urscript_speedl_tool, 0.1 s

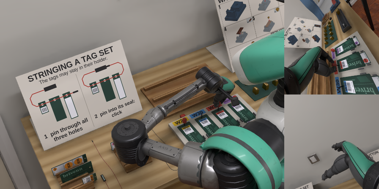R 186 671 1222, -92 34 21, 10 -31 94, 96, tips 15 -12 123, 21 106 124, 4 106 125, -13 107 122, -28 104 102. L 200 1086 1088, -15 97 16, -73 0 -68, 4, tips 15 -32 125, 16 -57 126, 7 -45 63, -10 -43 56, -22 -42 51. Camera 1995, -5 69 73, 100 7 0

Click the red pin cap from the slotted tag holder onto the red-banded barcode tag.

speedl(in_tool([0.000, 0.000, 0.000, 0.00, 0.00, 0.00]), a=5) # right
rq_move(0) # right
set_thumb([0.000, 0.000, 0.000]) # right
set_index([0.000, 0.000, 0.000]) # right
set_middle([0.000, 0.000, 0.000]) # right
set_ring([0.000, 0.000, 0.000]) # right
set_little([0.000, 0.000, 0.000]) # right
speedl(in_tool([0.004, 0.000, 0.008, 0.00, 0.00, 0.00]), a=5) # left
rq_move(255) # left
set_thumb([0.000, 0.000, 0.000]) # left
set_index([0.000, 0.000, 0.000]) # left
set_middle([0.000, 0.000, 0.000]) # left
set_ring([0.000, 0.000, 0.000]) # left
set_little([0.000, 0.000, 0.000]) # left
